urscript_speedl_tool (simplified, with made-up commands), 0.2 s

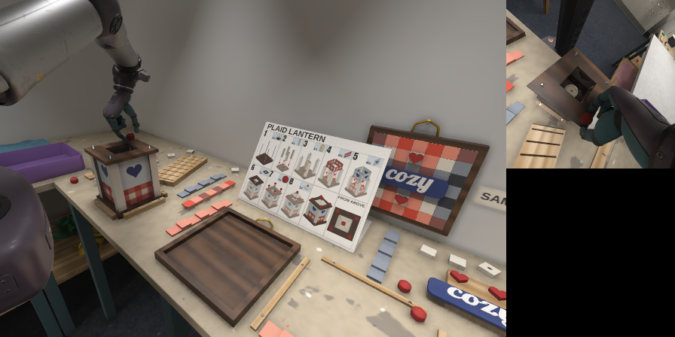R -417 245 800, 17 95 25, -53 31 -79, 21, tips 16 21 125, 15 72 125, 6 43 74, -10 40 66, -21 39 59. Base. Camera 466, 2 41 91, 100 -4 0

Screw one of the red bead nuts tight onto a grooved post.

speedl(in_tool([-0.001, 0.001, 0.009, -0.01, -0.02, -0.02]), a=5)
rq_move(198)
set_thumb([0.000, 0.000, 0.000])
set_index([0.000, 0.000, 0.000])
set_middle([0.000, 0.000, 0.000])
set_ring([0.000, 0.000, 0.000])
set_little([0.000, 0.000, 0.000])
set_base([0.000, 0.000, 0.00])
